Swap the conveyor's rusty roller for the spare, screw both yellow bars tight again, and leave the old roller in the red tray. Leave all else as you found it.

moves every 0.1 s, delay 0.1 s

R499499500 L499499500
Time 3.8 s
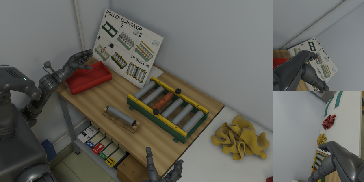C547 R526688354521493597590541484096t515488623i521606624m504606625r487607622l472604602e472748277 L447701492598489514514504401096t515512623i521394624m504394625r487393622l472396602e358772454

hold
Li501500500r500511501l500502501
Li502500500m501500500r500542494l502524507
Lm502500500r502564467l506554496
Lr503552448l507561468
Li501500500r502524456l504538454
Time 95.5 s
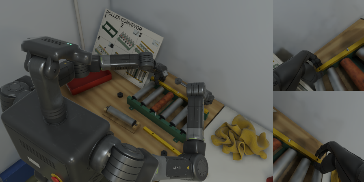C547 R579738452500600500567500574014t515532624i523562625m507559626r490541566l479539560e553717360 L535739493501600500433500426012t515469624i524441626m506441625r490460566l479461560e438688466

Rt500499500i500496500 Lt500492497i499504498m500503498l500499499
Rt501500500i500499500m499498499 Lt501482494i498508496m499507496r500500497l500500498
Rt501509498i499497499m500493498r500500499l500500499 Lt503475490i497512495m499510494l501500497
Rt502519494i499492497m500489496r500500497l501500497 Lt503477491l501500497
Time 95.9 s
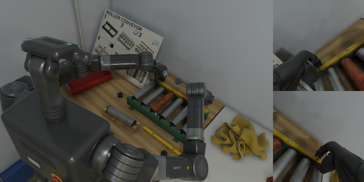C547 R579738452500600500567500574013t515532624i524559625m506559625r490541566l479539560e553717360 L535739493500600500433500426009t515467624i524443625m506442625r490460564l479461558e438688466

Rt502525490i498489495m499487494 Lt503477491i498513495m500511495r500500497
Rr500500497 Ll500500497
Ri498489496m499486494r500500497l501500497 L498498499r500500497
Rm500486493 L498498498
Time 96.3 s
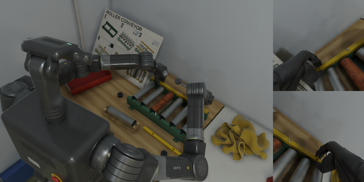C547 R579738452500600500567500574009t515535624i523558625m506558625r490541562l479539557e553717360 L535739493501600500433500426008t516466624i524443625m507442625r491460561l479461555e438688466

Rr500500497 Lr499500497l500499498
Rt503523491r500501497l500500498
hold
Lr500499499l500499499
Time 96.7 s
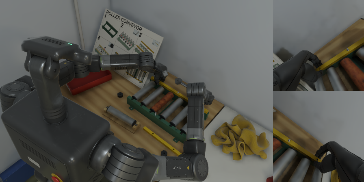C547 R579738452500600500567500574009t515535624i524558625m507558625r490541559l479539554e553717360 L535739493500600500433501426008t516466624i524443625m507442625r490460558l479460553e438688466

Rm498486493r500501498l500501498
R498497500 L498497499
R498494500 L498494499r500499499l500499499
R498488500r499501499l500501499 L498488499
R499482499 L499481498
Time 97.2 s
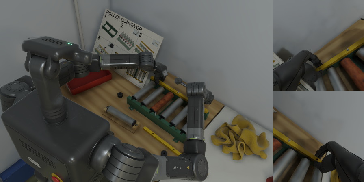C547 R579738452500600500567500574009t516535624i524558625m507558625r490542557l479540552e553717360 L534738493500600500433500426008t516466624i524443625m507442625r490459557l478459552e438688466

R498476498 L498476497r500498499
R496472496 L496473495
R489474490 L490474489
R482479482 L482479481e484491510
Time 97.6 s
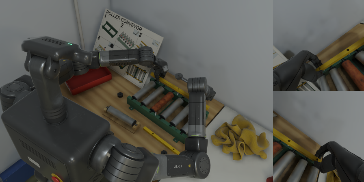C547 R579729451500600500567500574009t515535624i524558625m507558625r490543556l478541551e555715362 L534729492501600500433501426008t516466624i524443625m507443625r490457556l478458551e437685467

R473487471 L474487471
R467493461 L468493460
R468498452 L469498452
R475500446 L475500445
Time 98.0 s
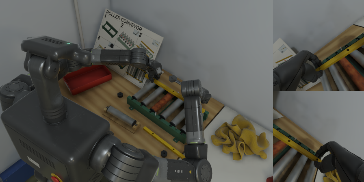C547 R568725437500600501567499574009t515535624i524558625m507558625r490543556l478541551e556718352 L523725478501600501433501426008t516466624i524443625m507443625r490457556l478458551e427684472

R486501442 L486501441e503505498
R495502439 L496501438
R501503436 L502502436
R504502436 L504502436
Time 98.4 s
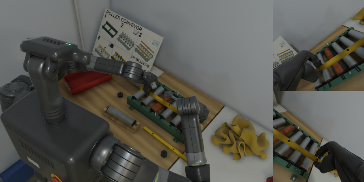C547 R565725418500600501567499574009t515535624i524558625m507558625r490543556l478541551e556719336 L520725458501600500433501426008t516466624i524443625m507443625r490457556l478458551e428686471

R503502436 L504502436
R503501436 L503502436e534505478
R502504440 L503504440e533505477
R502509448 L503509447e530504477
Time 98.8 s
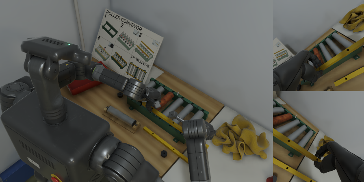C547 R567726394500600501567499574009t515535624i524558625m507558625r490543556l478541551e554715309 L522726434501600500433501426008t516466624i524443625m507443625r490457556l478458551e440689464

R501519460 L502519459e523506481
R501528473 L501528473e513510486
R500535485i498490496m498485492l500501500 L500535486e505515490
R499536494 L500536495
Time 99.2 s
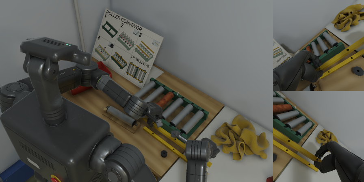C547 R568736379500600501567500574009t515535624i523558625m507558625r490543556l478541551e538717289 L523736419501600500433501426008t516466624i524443625m507443625r490457556l478458551e449693457

R499532499 L500531499
R499523501 L500523501
R499515501 L500514501
R499509501 L499508501e498508497
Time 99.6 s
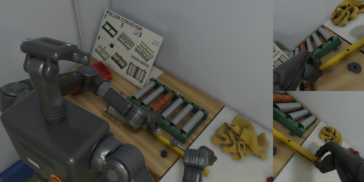C547 R568745379500600500567500574009t515534624i523558625m506558625r490543556l478542551e533720288 L523745419501600500433501426008t516466624i524443625m507443625r490457556l478458551e448697455

L499504500e498508497
hold
hold
hold
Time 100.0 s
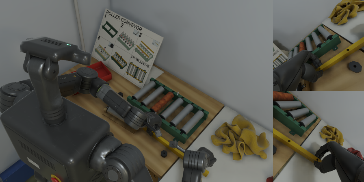C547 R568747379500600500567500574009t515534624i523558625m506558625r490543556l478542551e531720288 L523747419501600500433501426008t516466624i524443625m507443625r490457556l478458551e447700454

Rt503518494i499493498m500489495 Lt503482494i498510496m499508496
R499499501500499500500t501506498i500498499m500496498 Lt501494498i499503499m500503499
Rt500499500i500501500m500501500 Lt500501500i500499500m500499500
Rt500499500i500501500 Lt500501500i500499500
Rt500499500i500502500m500502500 Lt500501500i500498500m500498500
Rt500501500i500500499m499500500 L500498501t500499500i500500499m500500499
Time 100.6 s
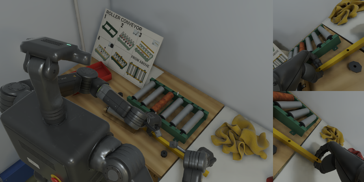C547 R568747379500600500567500575013t515532624i523560625m506560625r490543556l478542551e531720288 L523747419501600500433501426013t515469624i524441626m507441625r490457556l478458551e447700454

R500496500500501500500t500498500i500503500m500503500 L500495501t500503500i500497500m500497500
R500491500t500494500i500507501m500507500r500499504l500500502 L499491501t500507500i500492500m500493500r500501502l500500502
R500482501i500507501l501498505 L499482501500501500500r500502506l500501503
R500475502500500499500r501497504l500499503 L499475502500502500500t500502500i499497500m499497500r500502504l501502506
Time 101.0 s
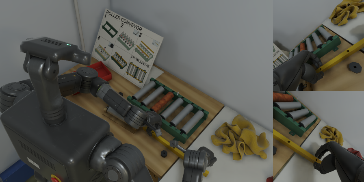C547 R568745379500600500567500574021t515529624i523564625m506564625r490542558l478542552e532720288 L523745419501600500433501426022t515473624i524436625m507436625r490457557l478458552e447699455

R504468504502500497500t500499500r500499505l501498505 L501471505501505500500t500504500i499495500m499494500r500503504
R509466507503500494500r500499505 L501474508502508500500t500507500i500492500m499491500r500502504l500500503
R517464512505500490500l501499504 L503479512503513500500i500492500l500500502
R522465516507500487500r500500502 L504484514503517500500t500504500l500500502
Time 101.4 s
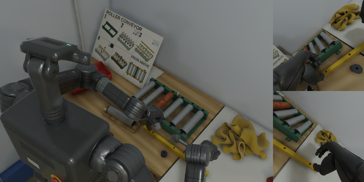C547 R571734380505600503567494574026t515526624i523567626m506567626r490540564l478539558e537718289 L524735421501600502427502431036t515479624i524428625m506428625r490461563l478460557e447694457

R524468518508500486500r500500501 L505487516503519500500r500500502e488482516
R522473517507500487500r500500501 L505489517504520500500r500499501
R517480512506500490500 L504489518504520500500r500499501l501501501
R510487508504500494500 L504490517504521500500r500499501
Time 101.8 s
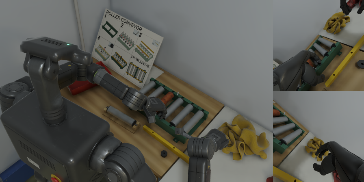C547 R580723387522597512565476573026t515526624i523567626m506567626r490540566l479539559e542716293 L526731427501600507413504452041t515481624i524425625m506425625r490460565l478460559e443688463

R504493504 L504489517504521500500
L504489517504521500500
L504490517504520500500
L504490517504520500500
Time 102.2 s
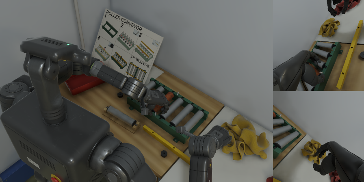C547 R582720388525596515564472572026t515526624i523567626m506567626r490540566l479539559e543716294 L528727433503599511403506477041t515481624i524425625m506425625r490460566l479461560e437684467

L505492517504520500500
L505493518504521500500
L505497519504521500500e491489506
L504500520503520500500
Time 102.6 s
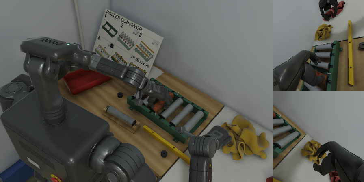C547 R582720388525596515564472572026t515526624i523567626m506567626r490540566l479539559e543716294 L530724440506599516400506505041t515481624i524425625m506425625r490460566l479461560e433680470

L505502521504520500500
L505504521504520500500
L505504522504521500500
L505505521504521500500
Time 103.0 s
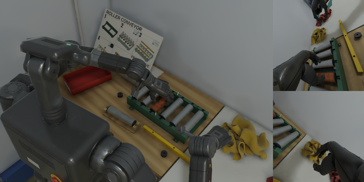C547 R582720388525596515564472572026t515526624i523567626m506567626r490540566l479539559e543716294 L532726448510598518405504531041t515481624i524425625m506425625r490460566l479461560e430677472

L505504521504521500500
L505505520504521500500
L505505519504519499500
L504508517504517499500
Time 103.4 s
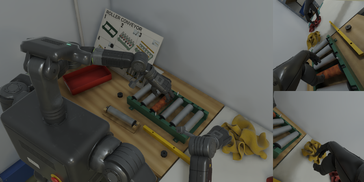C547 R582720389525596515564472572026t515526624i523567626m506567626r490540566l479539559e543716294 L535728456515597519417502555041t515481624i524425625m506425625r490460566l479461560e431678471

L502513512503512500500
L501518508502508500500
L500522504501504500500e504510496
L499525501e502511496
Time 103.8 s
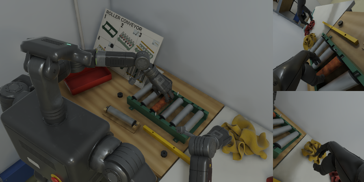C547 R582720389525596515564472572026t515526624i523567626m506567626r490540566l479539559e543716294 L536733461518596520426500567041t515481624i524425625m506425625r490460566l479461560e434683469

L499523500e501510496
L499521500t500498500i500503500m500502500
L499515500t500492500i500508500m500508500
L498510500t500489500i500511500m500511500
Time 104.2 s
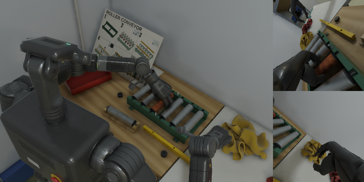C547 R582720389525596515564472572026t515526624i523567626m506567626r490540566l479539559e543716294 L536742461518596520426500567039t515480624i524427625m506426625r490460566l479461560e434687468

Lt500492499i500504499m500503499r500500499l500500499
Lt502480494i499507497m500506497r500500497l500500498
Lt504467488i498513495m500511494l500500497
Lt504467488i498515496m500514495r500500497l501500497
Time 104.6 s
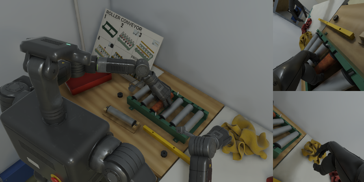C547 R582720388525596515564472572026t515526624i523567626m506567626r490540566l479539559e543716294 L536744461519596520426500567030t515476624i524430625m506430624r490460564l479461558e434688468

Lt504467488i498518496m500516495r500500497
Li498518495l501499497
Lr500500497
Ll500500498
